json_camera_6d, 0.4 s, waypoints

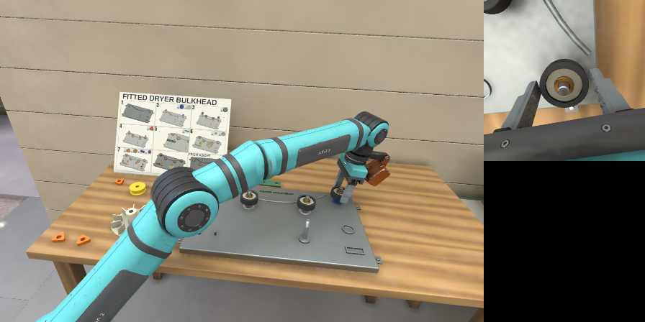R 318 101 919, -18 85 49, 0 -50 86, 64. Camera 595, 4 -86 -50
{"arm": {"position": [0.318, 0.101, 0.919], "rotation": [-0.984, -0.154, -0.087, 0.002, -0.502, 0.865], "gripper": 0.064}}

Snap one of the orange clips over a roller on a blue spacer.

{"arm": {"position": [0.317, 0.092, 0.914], "rotation": [-0.985, -0.154, -0.082, 0.007, -0.502, 0.865], "gripper": 0.067}}
